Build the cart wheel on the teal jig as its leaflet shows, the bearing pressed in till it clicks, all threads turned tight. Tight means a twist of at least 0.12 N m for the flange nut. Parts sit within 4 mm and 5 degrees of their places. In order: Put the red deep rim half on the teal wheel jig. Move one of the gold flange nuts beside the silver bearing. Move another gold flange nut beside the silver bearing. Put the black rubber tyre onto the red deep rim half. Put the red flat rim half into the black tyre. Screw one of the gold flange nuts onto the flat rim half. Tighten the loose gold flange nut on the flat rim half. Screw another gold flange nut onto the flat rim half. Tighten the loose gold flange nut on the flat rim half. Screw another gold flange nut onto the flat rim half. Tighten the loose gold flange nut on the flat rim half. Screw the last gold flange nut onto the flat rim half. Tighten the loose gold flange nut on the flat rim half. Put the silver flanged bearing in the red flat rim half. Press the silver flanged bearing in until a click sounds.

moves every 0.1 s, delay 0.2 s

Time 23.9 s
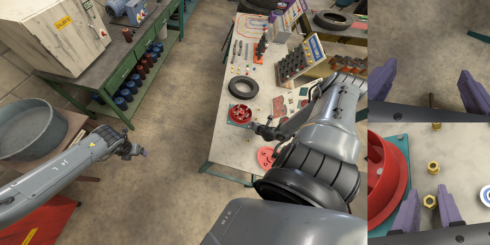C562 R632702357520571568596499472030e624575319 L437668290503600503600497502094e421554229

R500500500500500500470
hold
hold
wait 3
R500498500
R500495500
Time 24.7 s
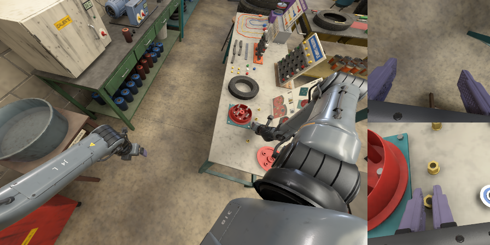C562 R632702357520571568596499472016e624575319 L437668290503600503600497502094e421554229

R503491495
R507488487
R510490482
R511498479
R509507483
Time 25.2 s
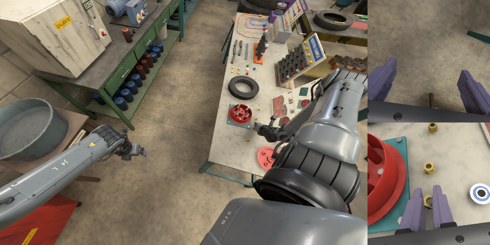C562 R635697352520571568596499472016e623571320 L437668290503600503600497502094e421554229

R505512491
R501511498
R500507500
R500504500
hold
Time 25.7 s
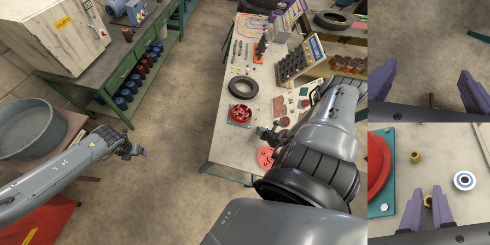C562 R637702347520571568596499472016e625577318 L436668290503600503600497502094e421554229

hold
R500500500500500500514
hold
hold
hold
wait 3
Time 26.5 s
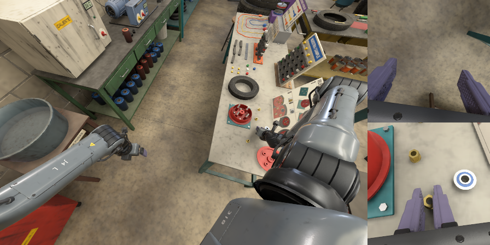C562 R637702347520571568596500472030e625577318 L437668290503600503600497502094e421554229

R499497500
R500493501
R501488506500501500500
R501485513500503500500
R502483525500506500500
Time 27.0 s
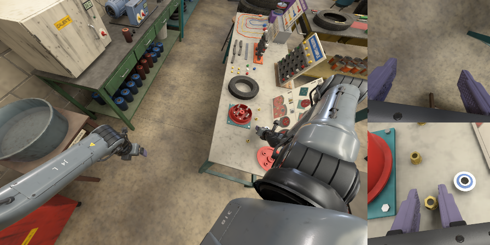C562 R637699348520571568596500472030e624574319 L437668290503600503600497502094e421554229

R503483534500508500500
R504484536500509500500
R504486534500509500500
R503490525500507500500
R502494516500504500500
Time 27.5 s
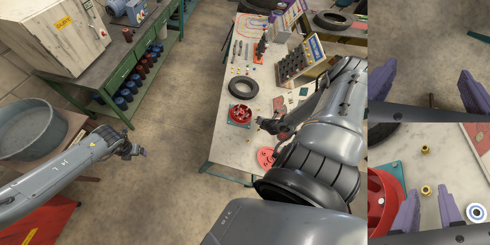C562 R639690365529571565591500459030e621562322 L437668290503600503600497502094e421554229

R501498507
hold
hold
R500505499
R501511499
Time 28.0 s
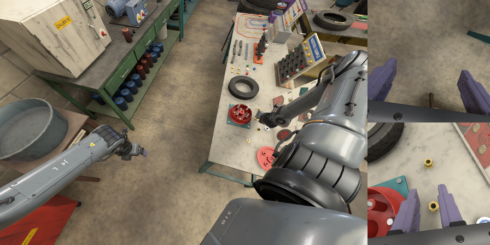C562 R639689369532570563589500455030e620561322 L437668290503600503600497502094e421554229

R501519499
R500523500
R499522500
R500517500
R501510500
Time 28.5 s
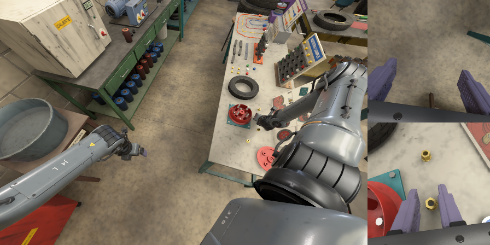C562 R640699369532571563589500455030e622570321 L437668290503600503600497502094e421554229

R500505500
hold
hold
hold
R500500500499499500470
hold
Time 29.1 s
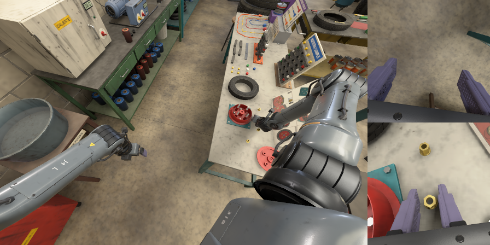C562 R640702369532570563590500455030e623574320 L437668290503600503600497502094e421554229

R501500500500500500500
hold
hold
hold
R500499500
R500496499
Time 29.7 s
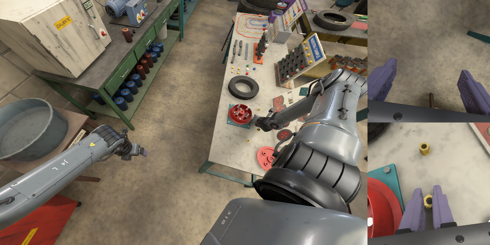C562 R640702369531571563590500456016e623573320 L437668290503600503600497502094e421554229

R504491498
R512487496
R518490493
R520498492
R516507493
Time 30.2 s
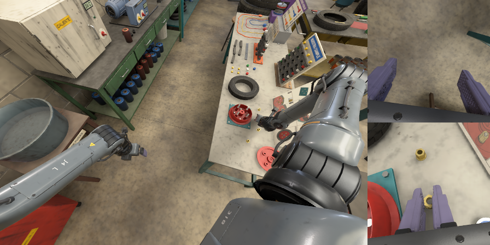C562 R644697367531571563590500456016e622569321 L437668290503600503600497502094e421554229

R507512496
R502510499
R501507500
hold
R500501500
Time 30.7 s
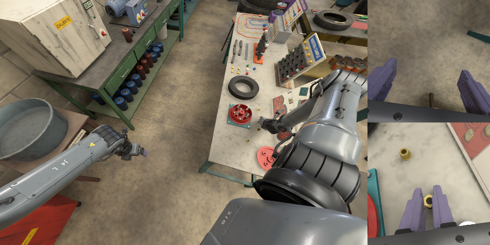C562 R649702365531571563590500456016e623574320 L436668290503600503600497502094e421554229

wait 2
R499501500500500500540
R499501500500500500540
R499501500500500500540
R499501500500500500540
R500500500500500500540
R501500500500500500529
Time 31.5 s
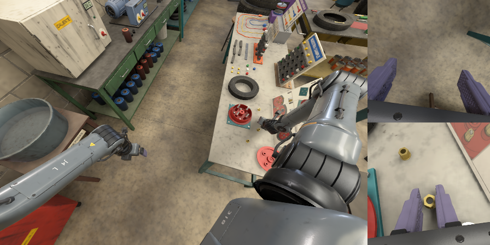C562 R649702365531571563590499456038e623574320 L436668290503600503600497502094e421554229

hold
R500500500
hold
hold
R500497500
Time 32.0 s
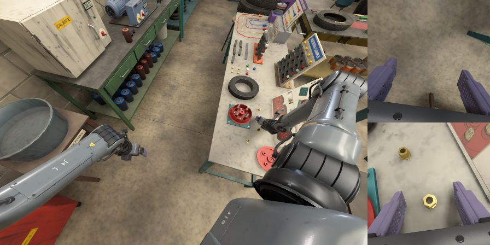C562 R649702365531571563590499456074e623574320 L437668290503600503600497502094e421554229

R500494500
R498488505501503504500
R494483514502506509500
R489480527502511515500
R484480537502517522500
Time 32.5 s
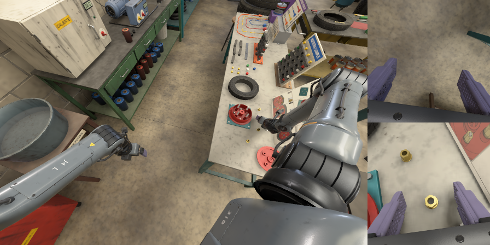C562 R648698367530571563588504453074e622569321 L437668290503600503600497502094e421554229

R480481544503520526500
R480482545502521527500
R480481546501523527500
R480481546500523527500
R479482545499523526500
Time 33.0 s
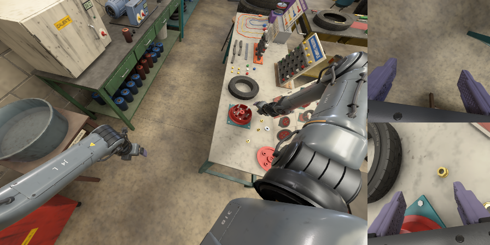C562 R638688388517580558557540428074e621560322 L437668290503600503600497502094e421554229

R480483543498523524500
R484485536498519520500
R489489524499513514500
R494494513499507508500
hold
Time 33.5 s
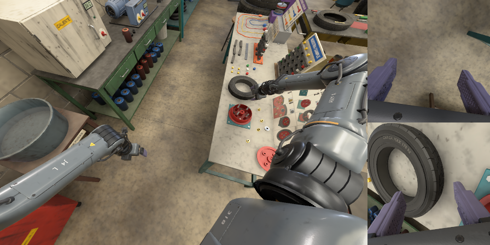C562 R628679411503585552504552414074e621565322 L437668290503600503600497502094e421554229

hold
R500500500
hold
R500502501
R500507501
R500514502
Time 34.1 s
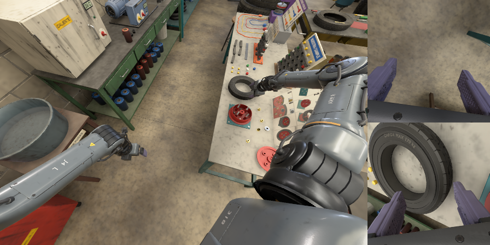C562 R627678413501586551498551414074e621566322 L437668290503600503600497502094e421554229

R500522503
R501526505
R501527506
R500525507
R500520508
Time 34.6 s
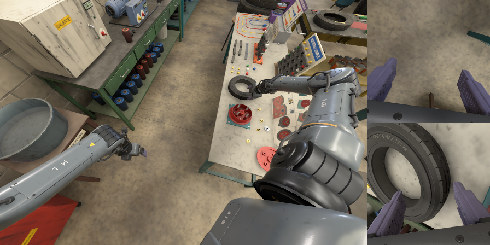C562 R628688415501586551498551414074e619580322 L437668290503600503600497502094e421554229

R500515508501501499500
R501512507
R500508505500500500500
R500505502
R500502501
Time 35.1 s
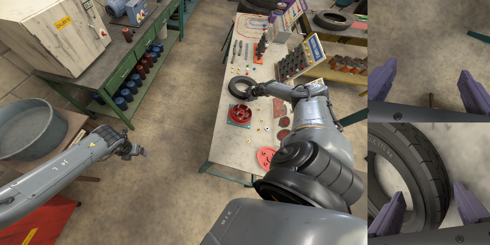C562 R628698419502586551498551414074e614593323 L437668290503600503600497502094e421554229

R501501501
hold
hold
hold
R500499500500500500460
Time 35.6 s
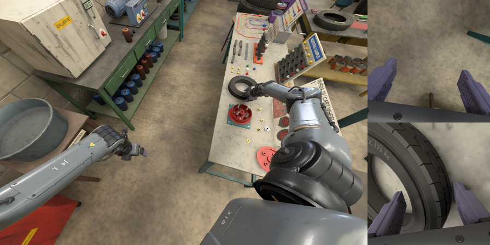C562 R628699419501586551498551414074e613594323 L437668290503600503600497502094e421554229

R500500500500500500460
R500500500500500500460
R500500500500500500460
R500498502501500500490
R500498502501500500490
R500496502501500500490
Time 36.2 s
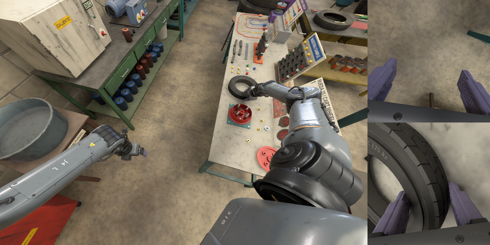C562 R628699419501586551498551414061e614594323 L437668290503600503600497502094e421554229

R500493502
R499486498501500500500
R496477492502501500500
R494468486504502500500
R491460479505503500500
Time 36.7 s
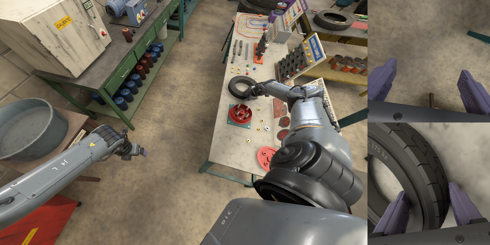C562 R627696416502588548497548412061e617587323 L436668290503600503600497502094e421554229

R487460471504503500500
R486464467503503500500
R485468466503503500500e500451494
R486470467503504500500e500458491
R486474466504504500500e497464492
